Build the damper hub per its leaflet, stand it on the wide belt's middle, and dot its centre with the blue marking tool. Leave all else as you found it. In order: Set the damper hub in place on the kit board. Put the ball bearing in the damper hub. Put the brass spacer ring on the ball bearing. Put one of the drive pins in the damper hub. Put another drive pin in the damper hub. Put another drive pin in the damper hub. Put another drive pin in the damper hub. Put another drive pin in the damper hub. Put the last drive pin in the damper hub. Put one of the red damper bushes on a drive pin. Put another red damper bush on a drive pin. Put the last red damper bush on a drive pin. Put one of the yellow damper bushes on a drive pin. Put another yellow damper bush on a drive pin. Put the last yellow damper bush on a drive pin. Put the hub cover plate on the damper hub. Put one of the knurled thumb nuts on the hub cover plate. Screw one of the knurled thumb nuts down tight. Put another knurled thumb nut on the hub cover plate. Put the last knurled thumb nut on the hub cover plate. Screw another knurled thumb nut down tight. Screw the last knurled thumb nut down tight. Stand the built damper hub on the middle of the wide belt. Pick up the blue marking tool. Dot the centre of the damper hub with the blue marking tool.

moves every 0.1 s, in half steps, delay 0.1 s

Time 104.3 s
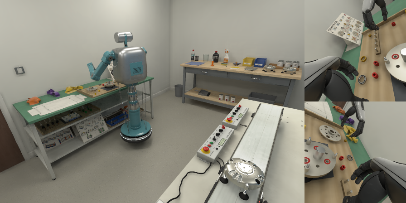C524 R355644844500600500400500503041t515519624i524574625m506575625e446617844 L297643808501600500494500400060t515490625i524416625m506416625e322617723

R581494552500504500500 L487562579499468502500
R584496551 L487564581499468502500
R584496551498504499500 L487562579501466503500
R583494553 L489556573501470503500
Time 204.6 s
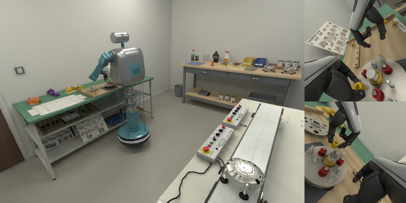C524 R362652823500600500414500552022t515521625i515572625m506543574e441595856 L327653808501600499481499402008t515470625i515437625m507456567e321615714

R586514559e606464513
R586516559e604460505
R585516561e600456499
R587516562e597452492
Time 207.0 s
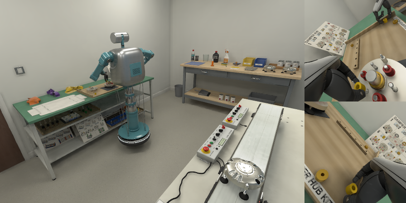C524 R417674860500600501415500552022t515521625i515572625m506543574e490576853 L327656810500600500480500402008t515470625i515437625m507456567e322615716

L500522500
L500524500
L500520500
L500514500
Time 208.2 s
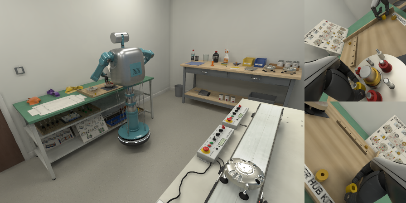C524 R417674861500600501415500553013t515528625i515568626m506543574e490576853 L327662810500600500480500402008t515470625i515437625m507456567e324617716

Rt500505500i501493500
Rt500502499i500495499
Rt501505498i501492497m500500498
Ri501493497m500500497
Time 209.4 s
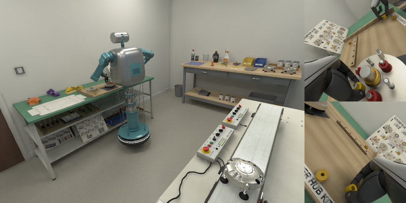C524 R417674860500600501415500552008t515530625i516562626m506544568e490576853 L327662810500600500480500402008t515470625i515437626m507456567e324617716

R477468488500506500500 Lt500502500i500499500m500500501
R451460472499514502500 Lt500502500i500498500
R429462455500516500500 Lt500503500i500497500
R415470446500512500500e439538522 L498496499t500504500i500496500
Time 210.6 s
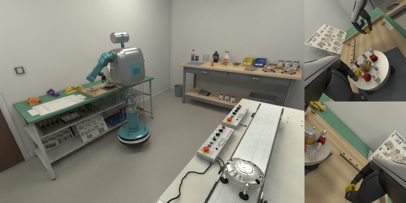C524 R373657833500600500428500569008t515530625i516562626m506544568e451595857 L322654790500600500475500403022t515479625i515428626m506456571e318614697

R408478442502510501500 L473514393499506497500m500500502
R410480443500510500500 L473514393499506497500
R418492450500512500500e404512451 L475514394500506500500
R432504457500512500500 L474514396500506500500
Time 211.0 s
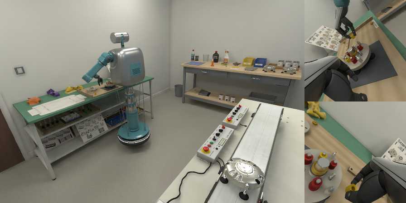C524 R353652821500600500433500575008t515530625i516562626m506544568e427601849 L317657768500600500471500404022t515479625i515428626m506456574e317606675

R461506475 L472514395498506499500
L473516397498506499500
R500500500 L478524409498506499500
L482528427500506500500
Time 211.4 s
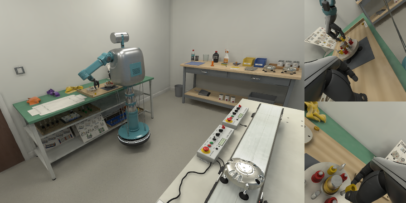C524 R344653815501600500438500578008t515530625i516562626m506544568e417603842 L311660745500600500466500406022t515479625i515428626m506456574e318593657

L488520458
hold
L500500500
hold
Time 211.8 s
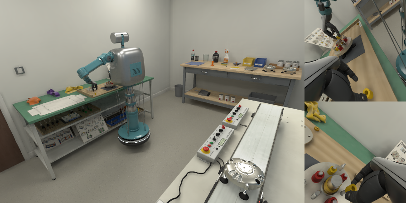C524 R344653815500600500437500578008t515530625i516562626m506544568e417603842 L308664735500600501464501407022t515479625i515428626m506456574e319588652

hold
hold
R497502501 L497524494
R496502503 L494544490
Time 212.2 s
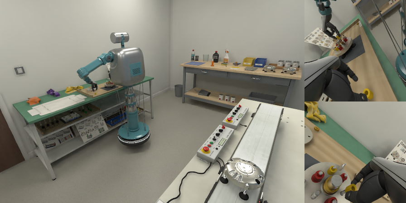C524 R344653815500600500437500578008t515530625i516562626m506544568e417603842 L308664735500600500464500407022t515479625i515428626m506456574e319588652

R496502503 L495548493
R499504502 L496540498
R500508500 L500524500
R500510500
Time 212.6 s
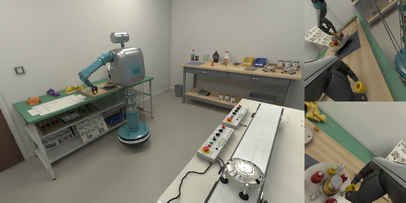C524 R343654815500600500437500578008t515530625i516562626m506544568e417603842 L307674734501600500464501407022t515479625i515428626m506456574e321593654

R500510500 L501500498497500501500
R500512500
R500514500 L500500500500500500500
R500516500
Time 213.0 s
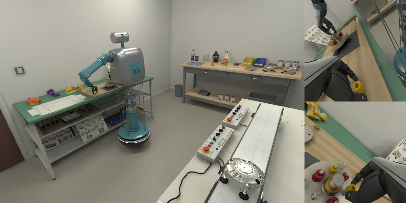C524 R343656815500600500437500578008t515530625i516562626m506544568e417604841 L308674734500600499464499407022t515479625i515428626m506456574e321594654

R500522500
R500526500
R500520500
R500512500
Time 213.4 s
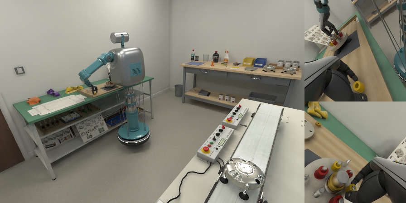C524 R343661815500600500437500578008t515530625i516562626m506544568e418605840 L307674734500600500464500407022t515479625i515428626m506456574e321594654

R500506500
hold
hold
Lt500494500i500506500
hold
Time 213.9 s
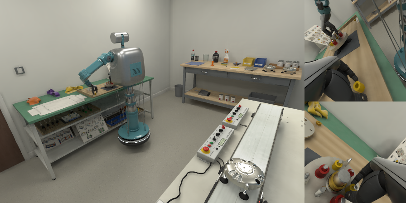C524 R343662815500600500437500578008t515530625i516562626m506544568e418606840 L308674734500600500464500407022t515479625i515428626m506456574e321594654

Lt500494500i500506500
Lt500494500i500506500
Lt500495500i500506500
Lt500495500i500506500
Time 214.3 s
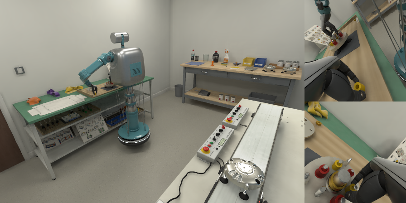C524 R343662815500600500437500578008t515530625i516562626m506544568e418606840 L308674734500600500464500407010t515471625i515436626m506456574e321594654

Lt500497499i500503499
Rt501507499i500494499 Lt500494498i501506498m500500498
Lm500500497
Lt500492498i501507498m500500497
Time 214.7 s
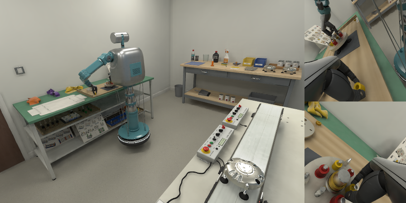C524 R343662815500600500437500578008t515530625i515562626m506544568e418606840 L308674734500600500464500407008t515470625i515438626m506456573e321594654

R500502500 Lm500500497
hold
Lm500500497
Rt500503499i500497499 L499494502
Rt500499500i500499500 L499484502m500500497
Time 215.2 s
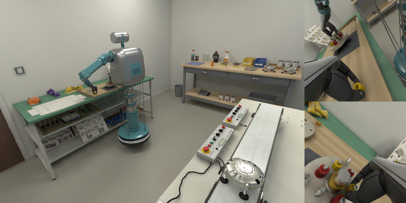C524 R343662815500600500437500578008t515530625i515563626m506544568e418606840 L308674734500600500464500407008t515470625i515438626m507456569e321594654

Ri500501500 L501478503500506500500
Rt500499500i500502500 L503474506500518500500
Rt500498500i500502500 L509472518500526500500
Rt500497500i499503500 L518472534500528500500
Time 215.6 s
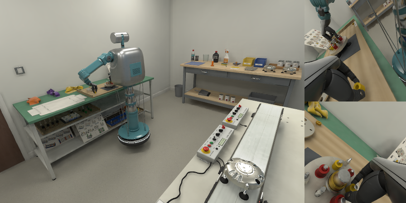C524 R343662815500600500437500578010t515529625i515564626m506544568e418606840 L308669735500600500456500410008t515470625i515438626m507456566e320592654

R500486500t500494499i500507499m500500502 L528474553500530500500
R500462500t500496499i500505499m500500504e493482510 L533472565500532500500
R505452503500494500500t500499499i500502499m500500505e500476521 L539470577500534500500
R512462507500480500500m500499503e517476532 L542468583500534500500
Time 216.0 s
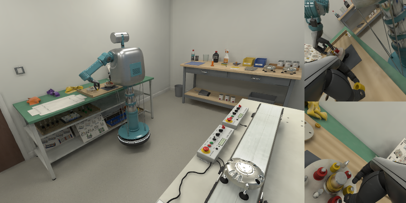C524 R344656815500600500436500577018t515524624i515570626m506543571e418603842 L315662749500600500434500425008t515470625i515438626m507456566e317600667

R530478511500468500500t500496500i500504500m500500502e539478541 L545468587500534500500
R551492520500466500500t500490500i500510500m500501502e563478547 L545468587500534500500
R571502528500466500500e587476550 L546468585498534499500
R586510534500464500500e607472550 L547468586500534500500
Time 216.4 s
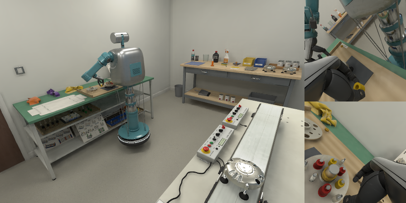C524 R352653819500600501422500562027t515518624i515576626m506544574e425600849 L324656765500600500419500441008t515470625i515438626m507456566e314606682

R596514537500464500500e622466544 L545468587500532500500
R601516540498464499500e627458533 L545468587500532500500
R603516541498464499500e628448523 L541476581500534500500
R603516541498464499500e623444511 L537488572500534500500
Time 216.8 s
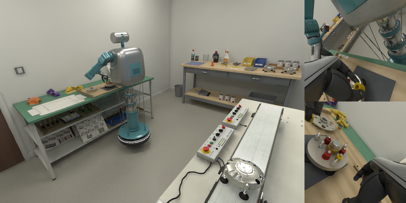C524 R372656827500600501408499539032t515514624i515580625m506544574e450592858 L333650784500600499407500463008t515470625i515438626m507456566e313608705

R601516540500464500500e618440499 L534504561502530501500
R601514540500466500500 L529524552502524501500t502493498
R598514536498464499500 L519528537500516500500
R592518535498464499500
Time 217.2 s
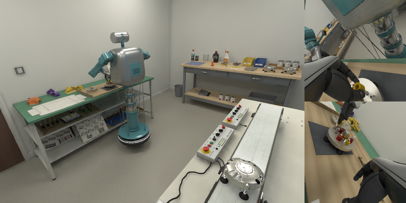C524 R394659835500600501401500513032t515514624i515580625m506544574e476580858 L340652796500600500401500483008t515470624i515438626m507456566e317606725

R578520532498464499500 L501502503
R566526526498466499500 L498500499502500501500
R543522518500476500500
R519512510
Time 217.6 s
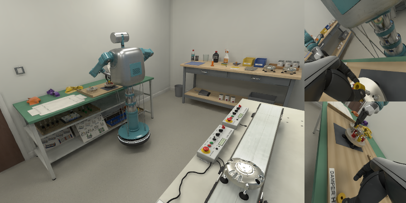C524 R410664842500600500401500488033t515514624i515580625m506544574e488570855 L340653797500600500401500485008t516470624i515438626m507456566e318606728

hold
hold
Lt500493499
Rt500499500i500501500m500499501
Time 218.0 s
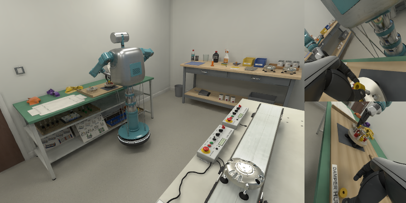C524 R412665842500600500401500486033t515514624i515580625m506544574e489570855 L340653797500600500401500485008t516470624i515438626m507456566e318606727

Rt500494501i502508501m499500511
Rt500484501i505514501m498514534
Rt500479500i506521500m499537546
Rt500481498i506518498m501557536
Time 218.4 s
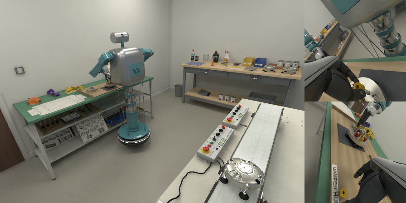C524 R412665842500600500401500486052t515503625i518591627m505549600e489570855 L340653797500600500401500485008t516470625i515438626m507456566e318606727

Ri504511498m502543516
Rm501526502
Rt500498499i501501500m500512499
hold
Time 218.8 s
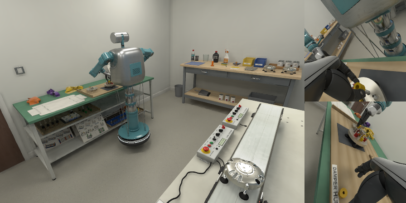C524 R412665842500600500401500486096t515489623i523606624m506602626e489570855 L340653797500600500401500485008t516470625i515438626m507456566e318606727

Rt500505501i500495501m500492500
Rt500510501i500490501m500488500
Rt500515501i500489500m500488500 L500504500
Rt500514500m500489500 L500508500501500498500
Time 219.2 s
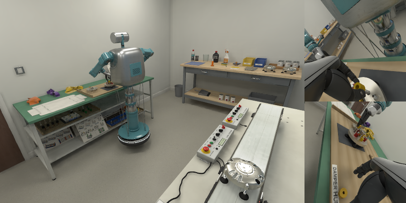C524 R412665842500600500401500486085t515496624i523596627m506596625e489570855 L340653797500600500401500485008t516470625i515438626m507456566e318606727

Rt500512500i501492499m500488500 L500510500
Rt500513500i501489500m500488500 L500512500t499493498
Rt500513500i500488500m500488500 L500514500
Rt500510500i500488500m500495500 L500514500
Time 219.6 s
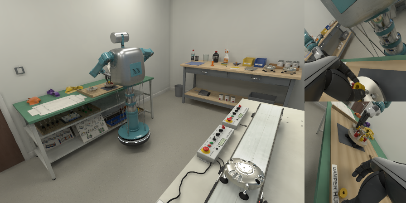C524 R412665842500600500401500486055t515513624i524584625m506581625e489570855 L340655797500600500401500485008t515470625i515438626m507456566e319607727

Rt500502500i500495500m500495500 L500518500
Rt500502500i500495500m500496500 L500524500
Rt500501500i500499500m500498500 L500524500
Rt500504499i500497499m500498499 L500520500
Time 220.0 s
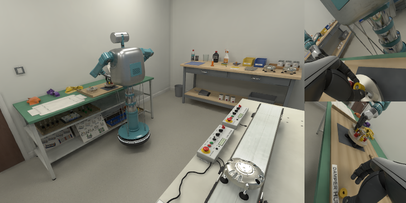C524 R412665842500600500401500486041t515519624i524575625m506574625e489570855 L340660797501600500401501485008t515470625i515438626m507456566e320608727

Rt500499500i500499500m500499500 L500514500
Rt500503500i500498500m500497500
Rt500500501i500500501m501500500
hold
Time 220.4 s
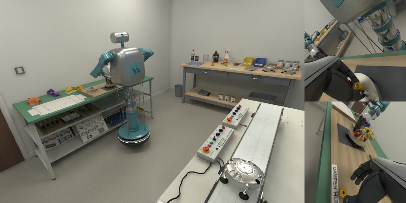C524 R412665842500600500401500486037t515521624i524573625m506572625e489570855 L340662797500600500401500485008t515470625i515438626m507456566e321609728

Rt500499500m500501500
Lt500497499i500503499
Lt500501500i500501500
Li500499500
Lt500501500i500498500
Lt500502500i500498500
Lt500503500i500497500
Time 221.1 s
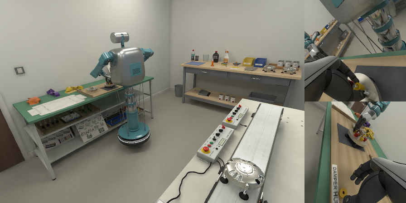C524 R412665842500600500401500486038t515520624i524574626m506573625e489570855 L340662797500600500401500485010t514471625i515436626m507456566e321609728

Lt501504500i500495500m500500502
Li500496500m500501505
Lm500500505
Lm500500505
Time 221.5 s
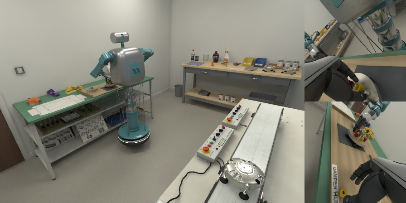C524 R412665842500600500401500486038t515520624i524574626m506573625e489570855 L340662797500600500401500485016t515475625i515431626m507456569e321609728

L500486500m500500502
L500462500m500500502
L494452499500492500500t500504500i500496500
L482460495500480500500t500510500i500491500
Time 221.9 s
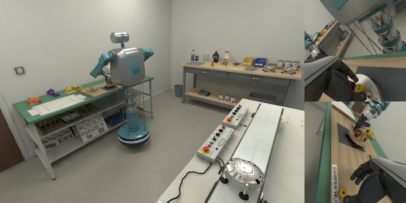C524 R412665842500600500401500486038t515520624i524574626m506573625e489570855 L340658797500600500401500485017t515475625i515431626m507457573e320608727

L463476489500472500500i500491500
L445492484498468499500
L428500482500466500500
L412506478500466500500
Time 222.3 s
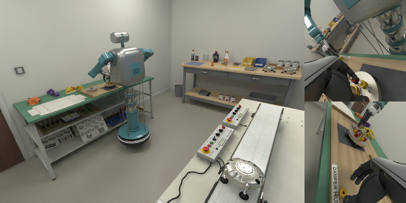C524 R412665842500600500401500486038t515520624i524574626m506573625e489570855 L333653795500600500406500467031t515484625i515421626m507457574e316607721

L402508475500464500500
L399508474500464500500
L397508473500464500500
L397510473500464500500
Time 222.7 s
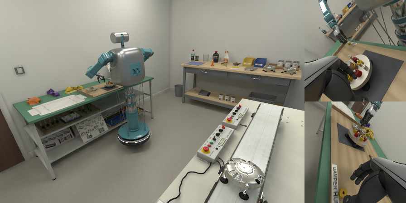C524 R412665842500600500401500486038t515520624i524574626m506573625e489570855 L313654790500600500418500443032t515485625i515421626m507457574e312605713

L400510475499464502500
L410510477499464502500
L423514479501466503500
L435522482502472501500
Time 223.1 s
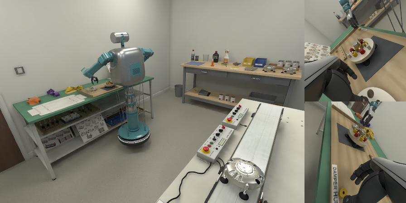C524 R412665842500600500401500486038t515520624i524574626m506573625e489570855 L292656785501600500436500423032t515485625i515421626m507457574e310603709

L455520487500480500500
L480510496
hold
hold
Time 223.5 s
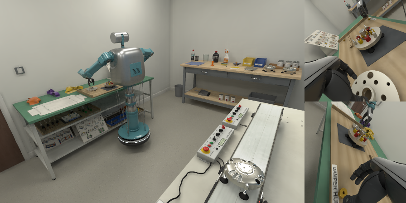C524 R412665842500600500401500486038t515520624i524574626m506573625e489570855 L282660782501600500448501414032t515485625i515421626m507457574e309602709

hold
Lt500501500i500499500m499500501
Lt500507501i501492501m499499512
Lt500516501i504486501m498490533
Lt500522499i506479499m499462546
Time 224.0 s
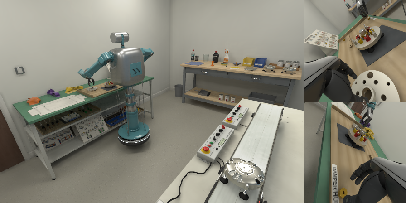C524 R412665842500600500401500486038t515520624i524574626m506573625e489570855 L282660782500600500448500415035t515487625i515418626m506457577e310602709

Lt500519497i506482497m501441536
Li505489497m502456516
Lm502475502
Lm501489500
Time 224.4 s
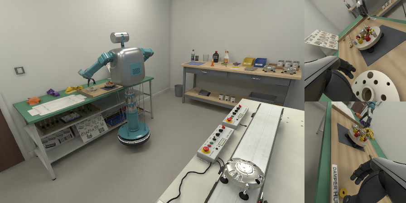C524 R412665842500600500401500486038t515520624i524574626m506573625e489570855 L282660782500600500448500415095t515510623i522396625m506405626e310603709

Lm500493500
hold
hold
hold
hold
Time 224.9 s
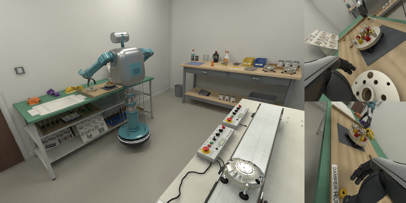C524 R412665842500600500401500486038t515520624i524574626m506573625e489570855 L282660782500600500448500415096t515512623i524394624m506394625e310603709

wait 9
Lt500492502i500507502m500503500
Lt500486502i500513502m500508500
Lt500484501i500516501m500512500
Lt500488500i500511500m500512500
Lt500490500i500510500m500512500
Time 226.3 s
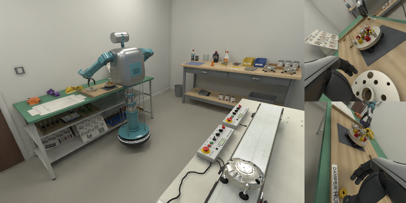C524 R412665842500600500401500486038t515520624i524574626m506573625e489570855 L282660782500600500448500415075t515497625i524410626m506404625e310603709

Lt500494500i500504500m500512500
Lt500496500i500504500m500505500
Lt500501500i500499500
Lt500496500i500502500m500501500
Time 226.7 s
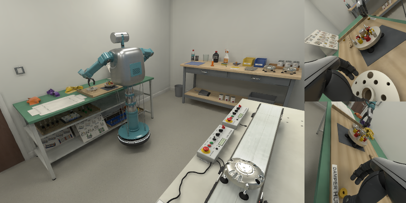C524 R412665842500600500401500486038t515520624i524574626m506573625e489570855 L282660782500600500448500415058t515488625i524416626m506416625e310603709

Lt500499500m500502500
Lt500496500m500503500
Lt500501500
L498504499m500501500
L492526498
L488548498
L492552498
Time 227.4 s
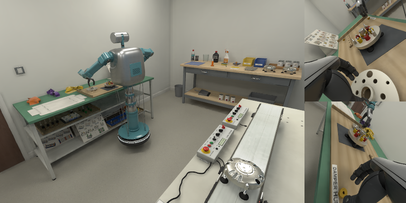C524 R412665842500600500401500486038t515520624i524574626m506573625e489570855 L281662782500600500448500415056t515488625i524417626m506418625e310603710

L496542498
L498524499
L500508500
L500500500499498502500
